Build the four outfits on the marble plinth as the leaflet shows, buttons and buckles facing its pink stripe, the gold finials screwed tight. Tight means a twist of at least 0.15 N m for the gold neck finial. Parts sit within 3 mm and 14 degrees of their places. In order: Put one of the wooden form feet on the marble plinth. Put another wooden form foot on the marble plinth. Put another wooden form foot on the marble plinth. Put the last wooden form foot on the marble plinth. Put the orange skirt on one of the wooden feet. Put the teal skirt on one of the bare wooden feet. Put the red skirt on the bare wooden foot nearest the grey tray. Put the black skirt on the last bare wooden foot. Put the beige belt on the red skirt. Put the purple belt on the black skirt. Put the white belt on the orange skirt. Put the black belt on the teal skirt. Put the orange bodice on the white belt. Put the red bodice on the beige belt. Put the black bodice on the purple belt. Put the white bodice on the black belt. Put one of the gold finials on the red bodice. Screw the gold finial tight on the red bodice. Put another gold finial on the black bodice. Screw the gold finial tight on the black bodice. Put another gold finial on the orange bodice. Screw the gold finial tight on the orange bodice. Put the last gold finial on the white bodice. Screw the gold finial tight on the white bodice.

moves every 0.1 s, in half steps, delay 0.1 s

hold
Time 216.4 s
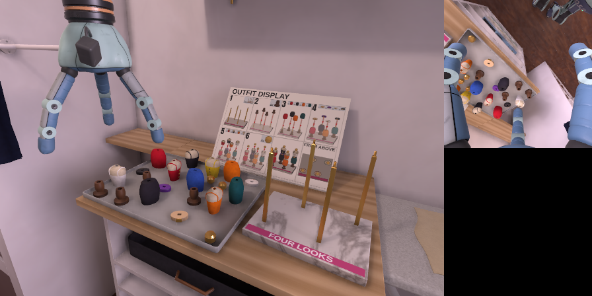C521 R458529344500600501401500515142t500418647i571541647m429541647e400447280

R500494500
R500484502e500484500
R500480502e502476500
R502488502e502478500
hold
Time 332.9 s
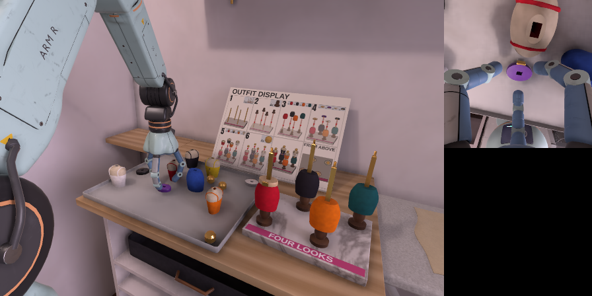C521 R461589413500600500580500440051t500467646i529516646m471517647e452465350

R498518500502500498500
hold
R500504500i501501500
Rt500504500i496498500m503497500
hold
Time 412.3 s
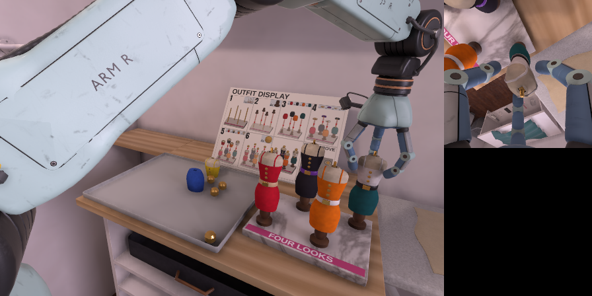C521 R582553370501600502600499497055t500465646i531518646m469518646e505477330

R492452504500498500500
R473432509500492500500
R453424517500486500500t500504500i496498500m503498500
R430438528500480500500
R414466535498476500500t500504500m504498500
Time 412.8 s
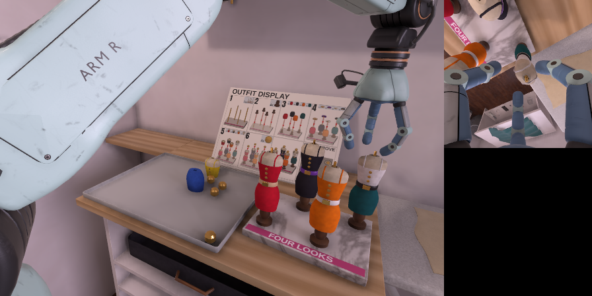C521 R577539373501600502600499503054t500466646i530518646m470518646e500472329

R404490539498472500500t500504500i496498500m503498500
R402508541500470502500t500504500m503498500
R404522541500472502500i496498500m503498500
R404530541498472500500i498499500m502499500
R406536539498470500500t500506499i493496498m507496498
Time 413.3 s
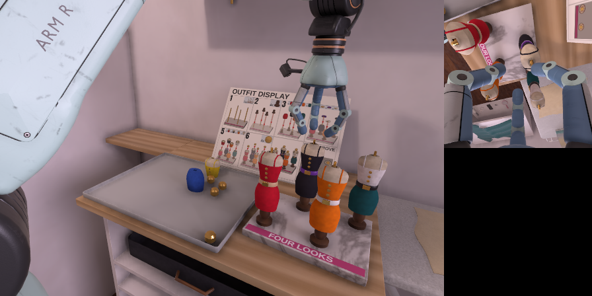C521 R551538383501600502596499528041t500472646i525515646m475515646e483460329

R410542539500470502500t500502500i498498500m502499500
R412548539500472502500t500506498i492495497m508496497
R414550537500472502500t500497500i503501501m498501501
R414554535500470502500t500497501
R414556535500472502500i505503502
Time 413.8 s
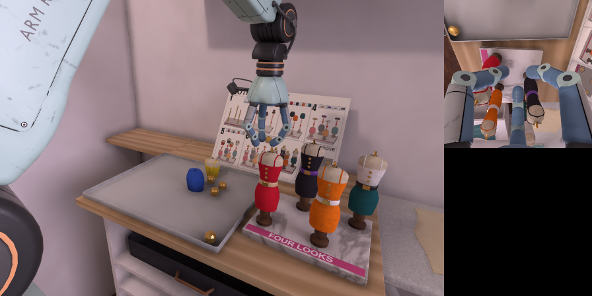C521 R526550394501600500584499554028t500477645i519511645m481511644e472457331

R418558535500474502500m498501501
R420562536500478502500
R430560530500484500500
R443554525502490500500
R463546516
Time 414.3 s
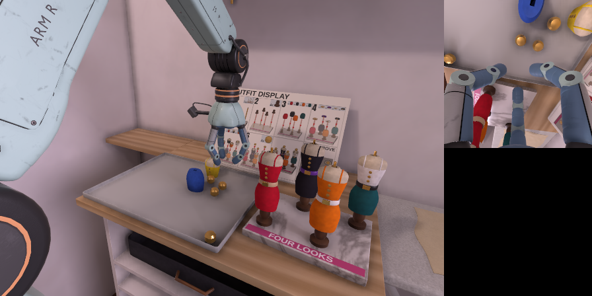C521 R504566403501600499570500571038t500473647i523513646m477513646e466459338

R484534507
R496518502
hold
hold
hold
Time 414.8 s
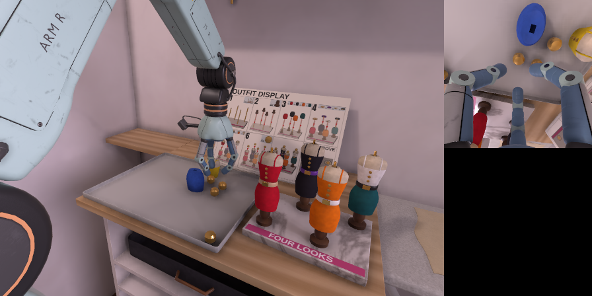C521 R499574406500600500569500572038t500473647i523513647m477513646e466461341

R500524500
R502548502
R502564502
R500566500
R500552500500500500500t500504499i495497499m504498499
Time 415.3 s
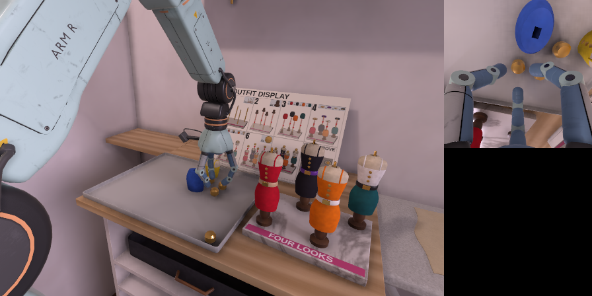C521 R499584406500600500569500572038t500473647i523513647m477513646e468464345

R500534500t500503500i497499500m503499500
R500518500t500503499i496498499m504498499
Rt500499500i501500500m499500500
Rt500500501i501500500m500500501
Rt500503501i497498501m503498501
Rt500504500
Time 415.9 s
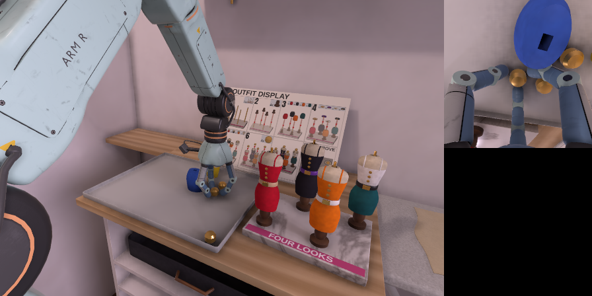C521 R499591406500600500569500572032t500476646i521512646m479512646e469468349

Rt500506500m505497500
Rt500505500i495497500m505497500
Rt500505500i495497500m505497500
Rt500502499i498499499m502499499
Rt500505497i494497496m506496496
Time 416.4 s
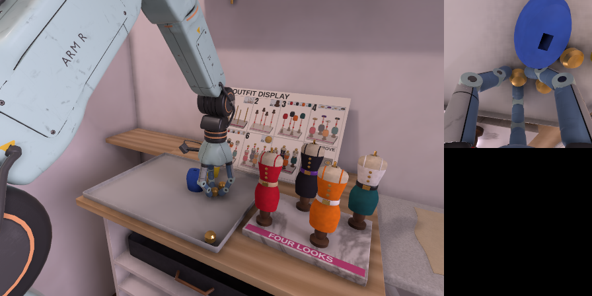C521 R499591406500600500569500572022t500481647i517509648m484509648e469468349

Rt500508496i490494494m510494494
Rt500509496i488493494m512493494
hold
Ri489494495
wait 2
R502478498500498500500
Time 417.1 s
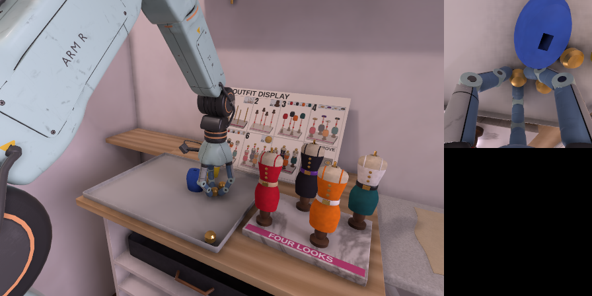C521 R499591406500600500569500572020t500482646i516509646m484509647e469468349

R504456496500494500500
R511438489500474500500
R517434479500454502500
R521440477500440502500
R521450477500434500500
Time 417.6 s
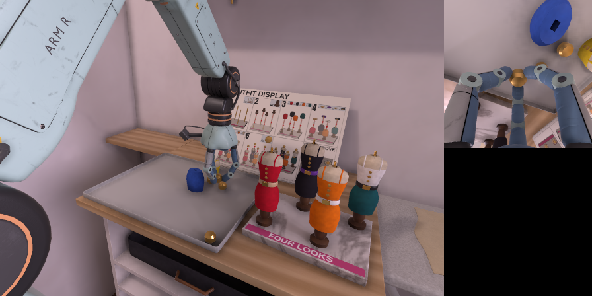C521 R502577403500600501549500587020t500482646i516509646m484509647e468462342

R519456479500432500500
R519460479498430500500
R519462479498430500500
R521460477500430500500
R521460475500430500500
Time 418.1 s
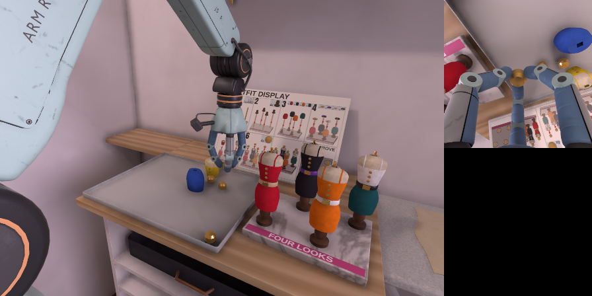C521 R507565397500600500486500599020t500482646i516509646m484509647e467457335

R521462477500430500500
R523464475500430500500
R523462475500430500500
R523464475500430500500
R523464475500430500500
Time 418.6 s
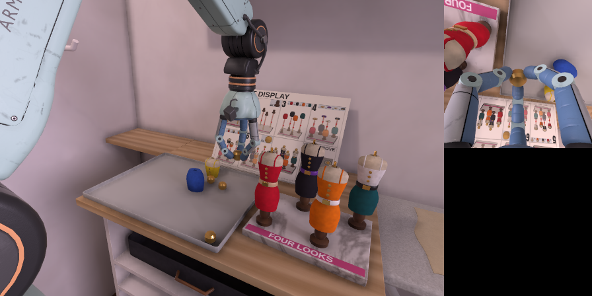C521 R513555390500600501427499569020t500482646i516509646m484509647e466454328

R523464475498432500500
R524464473498430500500
R524466473500430500500
R526466473500430500500
R526466471500432500500
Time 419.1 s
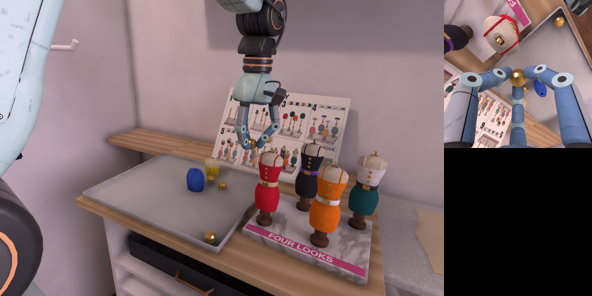C521 R520545382500600500400500510020t500482646i516509646m484509647e465451322

R530464468500436500500
R532466464500452500500
R534472464500468500500
R523494475500484500500
R509516490
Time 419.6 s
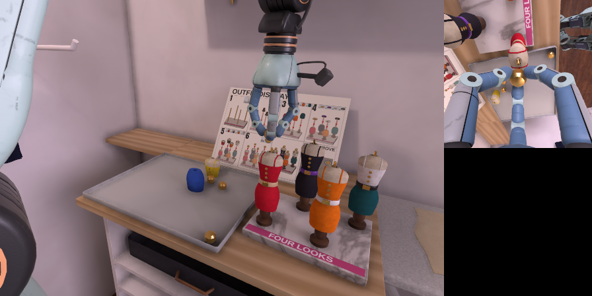C521 R528537373500600501406500465020t500482646i516509646m484509647e465450318

R500516498
R500506500t500509496m510492494
hold
hold
R500502500498500500500
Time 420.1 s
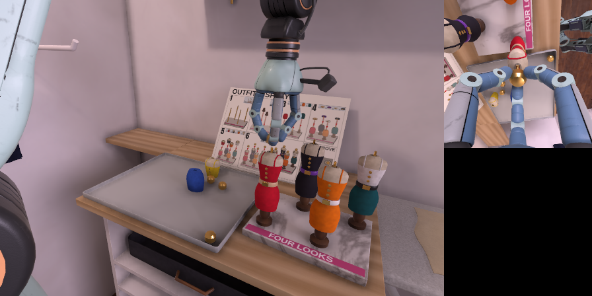C521 R529539373500600501406500465020t500482646i516509646m484508646e466450318

R500506500
R502510500
R500510500
R500510500i490494495m511494495
R500510500
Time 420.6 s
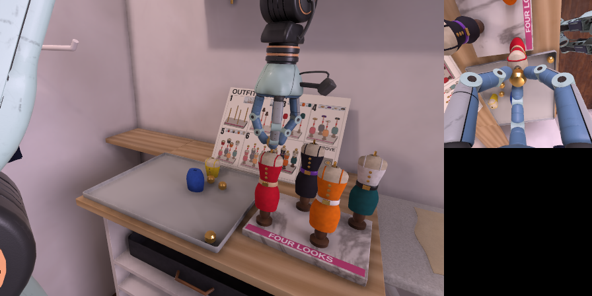C521 R529541373500600500406500465020t500482646i516509646m484508646e466450319

R500510500
R500510500
R500508500
hold
hold
R500502500500544498500t500512494i486492492m515491491
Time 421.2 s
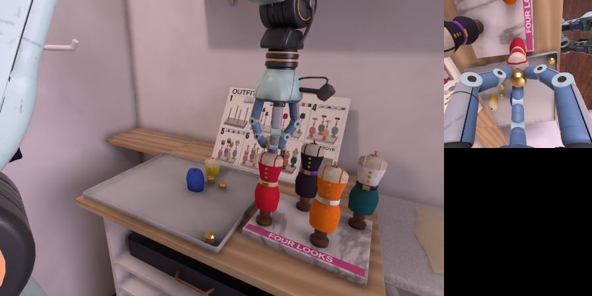C521 R529543373500600500406500465020t500482646i516509646m484509647e467451319

R498502500500590498500t500513494i485491491m516490491
R498502502500608500500i484491491
R500502502500610500500
R500502502498610500500
R498502502498608500500
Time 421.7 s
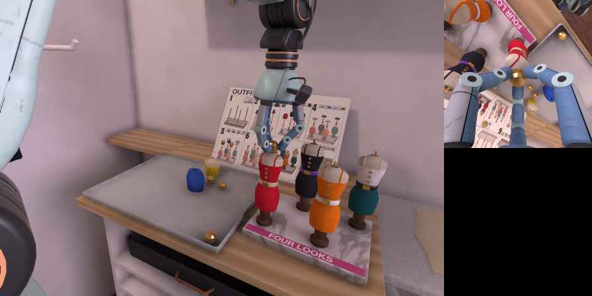C521 R529543373500600500407500537019t500483646i516508646m485509646e467450319

R498502502500608498500
R498502502500610498500i483493492
R498502502500608500500
R500502502500606500500
R500502502500608500500
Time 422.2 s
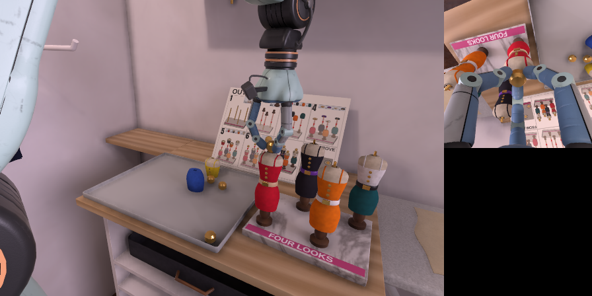C521 R529543373500600499484501599019t500482646i515508646m485508646e467451319

R500502504500610498500
R500502504500608498500
R500502504502606498500
R500502502502608500500
R500502502500610500500
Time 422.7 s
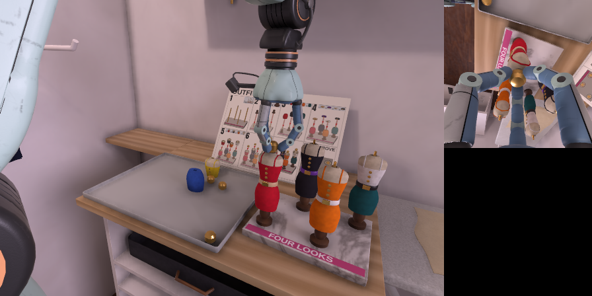C521 R529543373501600499575500566019t500482646i515508646m484508646e467451319

R502502502500608498500
R502502502500608498500
R502502502500608498500
R502502502500608500500
R500502502500608498500
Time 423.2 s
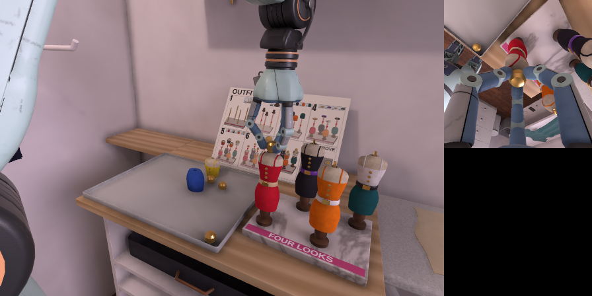C521 R529543373500600499595499469019t500482646i515508646m484508646e467451319

R502502502500608498500
R502502502500608498500
R502502500500608498500
R500502500500608498500
R500502500500610500500
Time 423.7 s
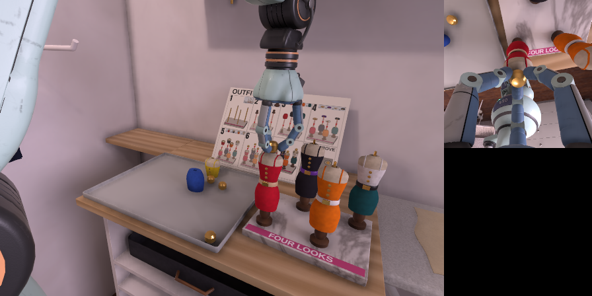C521 R529543373500600499524499403019t500483646i515509646m484508646e467451319

R500502500500608500500
R500502500500600498500
R500502500500562498500
R500502500500522500500
hold
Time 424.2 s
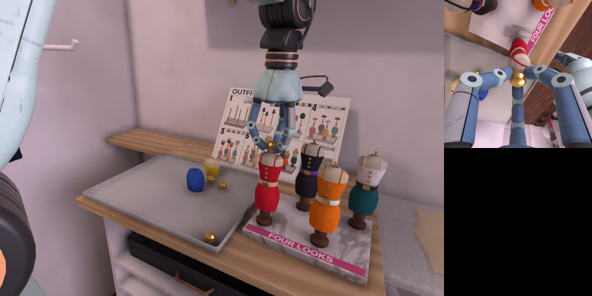C521 R529543373500600500440500420019t500483646i515509646m484509646e467450319

hold
Rt500510496i488493494m513492494
Rt500503499i496498498m504497498
Rt500499500i501501500m499501500
Rt500497500i502502500m497502500
Rt500495500i504502500m496502500
Ri503502500
Ri503502500m498501500
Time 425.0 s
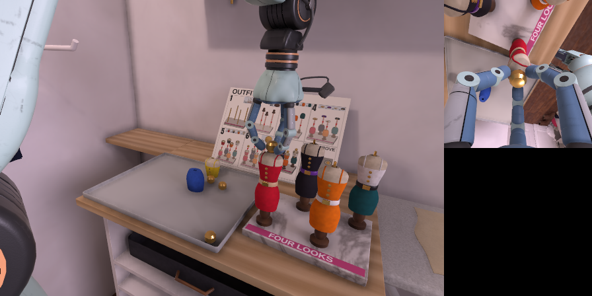C521 R529544373500600500439500421027t500478647i518511647m481511647e467451319

Rm499501500
R500500500500492500500t500497500i503502500m498502500
R500500500500452500500i502501500
R500500500500412500500
R500500502500394502500
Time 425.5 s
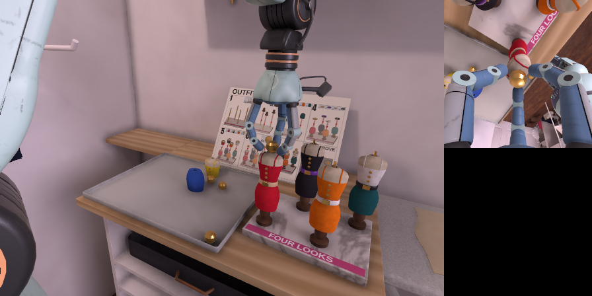C521 R529544373500600500460500408035t500474647i522513647m478513647e467451319

R500500500500390502500
R502500500500390500500
R500498500500390500500
R500500500500392502500
R500500500500390502500
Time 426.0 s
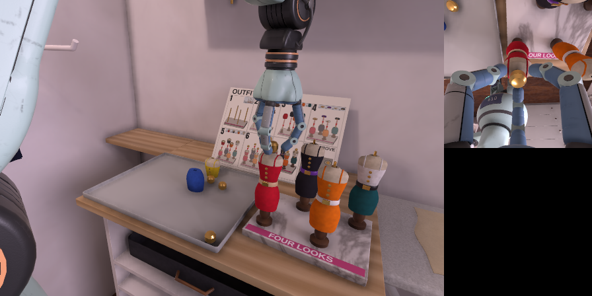C521 R529543373501600499558499419035t500474647i522513647m478513647e467451319

R502500500500390502500
R500500500500392502500
R500500500500390502500
R500500502500390502500
R500500502500388502500
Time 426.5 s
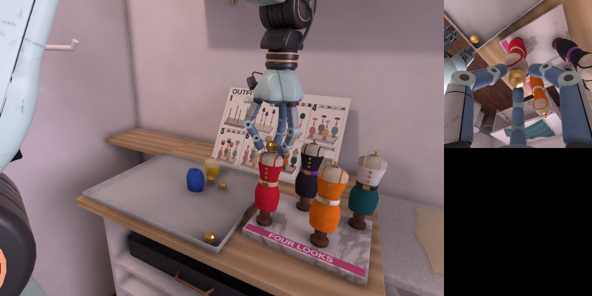C521 R529543373500600499600500509035t500474647i522513647m478513647e467451320

R500500502500390502500
R500500500502390502500
R498500500502390502500
R498500500500390500500
R500500502500390500500
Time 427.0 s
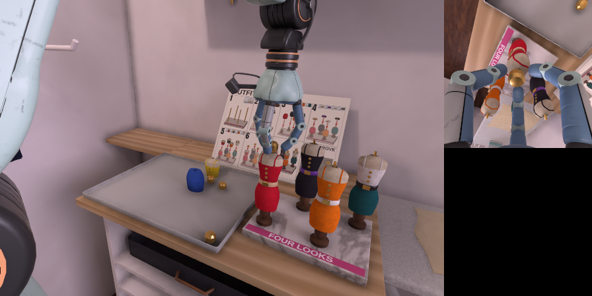C521 R529543373500600500542500591035t500474647i522513647m478513647e467451320

R500500502500390500500
R498500500500392502500
R498500498500388502500
R500500498500388500500
R500500500500392500500
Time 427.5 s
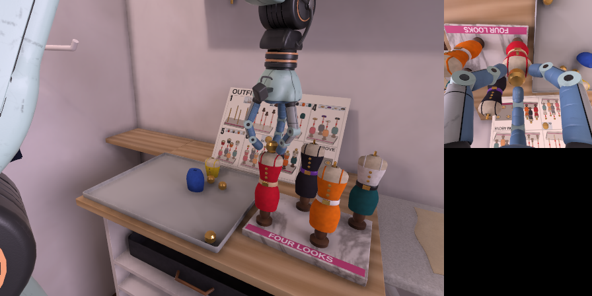C521 R529543373500600500443500582035t500474647i522513647m478513647e467451320

R498500500500390502500t500501500i499499500m501499500
R498500500500388502500t500504499i494497498m506497498
R500500498500390500500t500501500i499500500m501499500
R500500498500390500500t500504499i495497498m505497498
R500500498500398502500t500500501i502501501m498501501
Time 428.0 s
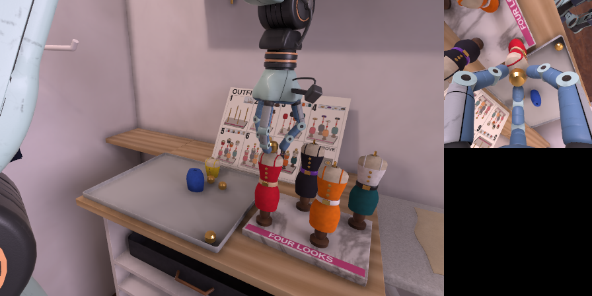C521 R529543373500600499400500492030t500476646i519511646m481511646e467451319

R500500500500436500500
hold
R500500500t500499500
Rt500506500i496497500m504497500
hold
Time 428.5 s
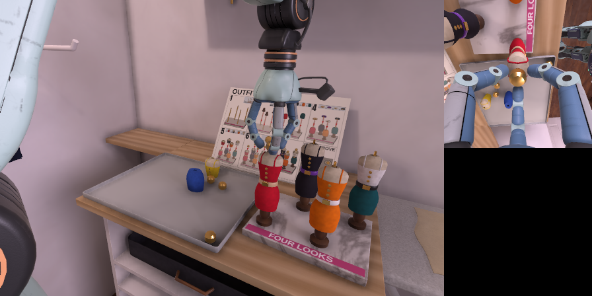C521 R529543373501600499411500455032t500476647i521512647m479512647e467450319

Rt500506500i495497500m505497500
Rt500501500i495497500m505498500
Rt500500499i499500500m505498500
Rt500505498i496498498m504498498
Rt500511495i490494494m509495494
Rt500513495i487493493m511494493
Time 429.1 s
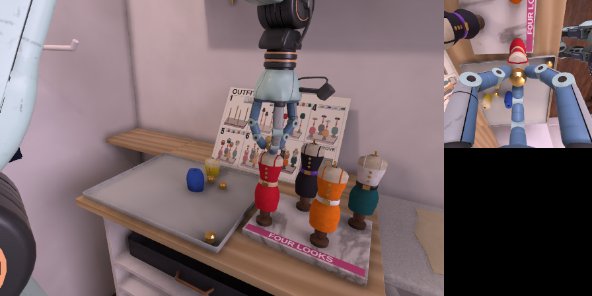C521 R529543373501600499411500455021t500481647i517509647m485509647e467450319

hold
Rt500511496i488493494
hold
Rt500512495i486492493m513493493
Rt500510495i488493494m511493494
R498500500500506502500t500511495i487492493m512493494
R498500500500546500500i488493494m511493495
R498500500500588500500t500512495i486492493m512493494
R498500502500606500500t500513494i484491492m514491492
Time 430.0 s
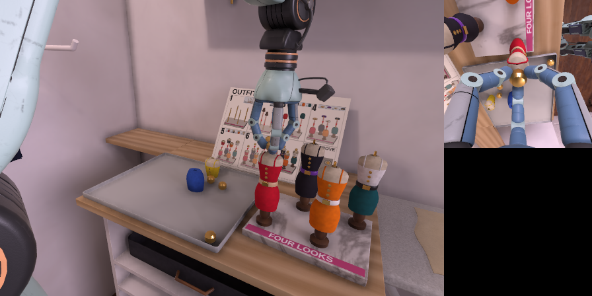C521 R529544373500600499405500468020t500482647i516509647m485509646e467451319

R498500502500608500500t500515493i483491490m515491491
R498500502500612498500
R498500502500610498500
R498498502500608500500i483491491
R500498502500610500500
